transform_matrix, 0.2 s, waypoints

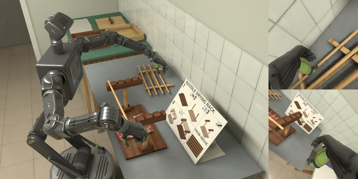R 500 -519 331, -1 -1 -100, 86 52 -1, 50, tips 15 14 124, 23 79 125, 6 79 125, -10 40 66, -21 39 59. L 615 472 60, 1 0 -100, -99 -12 -1, 22, tips 15 -28 125, 21 -65 125, 4 -66 125, -12 -66 122, -28 -68 109. Base. Camera 598 -1285 1166, -9 81 -59, 100 9 -3
right matrix: -0.516 0.857 -0.008 0.500 0.857 0.516 -0.010 -0.519 -0.005 -0.012 -1.000 0.331; gripper: 0.050; thumb: 0.015 0.014 0.124; index: 0.023 0.079 0.125; middle: 0.006 0.079 0.125; ring: -0.010 0.040 0.066; little: -0.021 0.039 0.059
left matrix: 0.119 -0.993 0.009 0.615 -0.993 -0.119 0.000 0.472 0.001 -0.009 -1.000 0.060; gripper: 0.022; thumb: 0.015 -0.028 0.125; index: 0.021 -0.065 0.125; middle: 0.004 -0.066 0.125; ring: -0.012 -0.066 0.122; little: -0.028 -0.068 0.109
base: 0.000 0.000 0.000

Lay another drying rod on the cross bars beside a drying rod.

right matrix: -0.516 0.857 -0.007 0.500 0.857 0.516 -0.010 -0.519 -0.004 -0.011 -1.000 0.331; gripper: 0.051; thumb: 0.014 0.014 0.124; ring: -0.010 0.041 0.065
left matrix: 0.119 -0.993 0.009 0.616 -0.993 -0.119 0.000 0.470 0.002 -0.009 -1.000 0.059; little: -0.028 -0.068 0.110
